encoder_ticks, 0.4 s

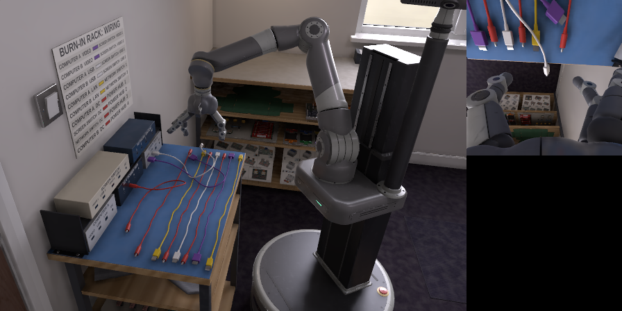R joints 102 38 75 105 -67 82 -5, 404 -382 56, -1 -6 -100, 85 -53 2, 121, tips 0 -75 176, 30 125 157, 0 69 178, -30 124 157. Torso joints 534. Base. Camera 811 856 756, -34 -78 -52, -92 38 3
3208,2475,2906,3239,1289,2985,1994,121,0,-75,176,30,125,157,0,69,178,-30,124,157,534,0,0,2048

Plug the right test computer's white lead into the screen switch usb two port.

3191,2447,2898,3275,1252,2953,2044,93,0,-64,176,30,125,157,0,50,178,-30,125,157,535,0,0,2048
